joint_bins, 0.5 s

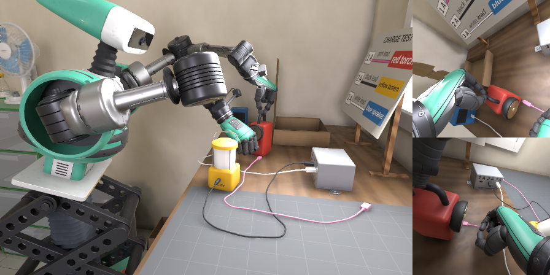R joints 126 11 -107 103 -111 91 -31, 547 37 28, 21 23 -95, 63 -77 -5, 0, tips 18 37 110, 20 51 105, 6 43 73, -10 40 64, -22 39 58. L joints 141 28 -109 94 77 -90 79, 615 117 156, -4 20 -98, -94 -33 -4, 0, tips 13 -39 124, 17 -52 125, 6 -44 68, -10 -41 60, -22 -40 55. Torso joints 105. Base. Camera 363 -823 351, 5 95 -29, 100 -6 -1

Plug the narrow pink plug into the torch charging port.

124 144 118 139 85 88 125 35 128 121 127 127 134 128 128 128 128 128 128 129 129 128 129 128 128 128 128 128 128 128 0 128 129 128 128 127 129 128 128 131 128 128 131 128 128 129 128 128 128 128
